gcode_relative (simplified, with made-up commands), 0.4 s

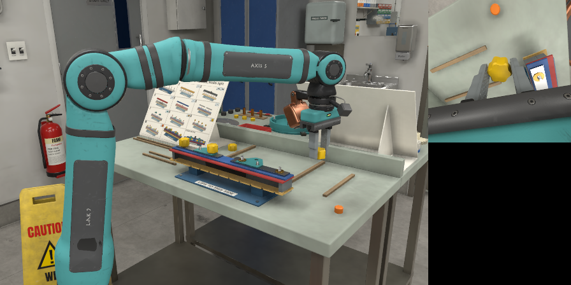R 516 -438 144, 0 0 -100, -90 43 0, 35. Base. Camera -461 -635 477, 85 44 -30, 46 -89 -3

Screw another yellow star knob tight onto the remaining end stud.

G91 G1 X-21.4 Y51.9 Z-0.2 A0.3 B-0.2 C35.3 S24.8
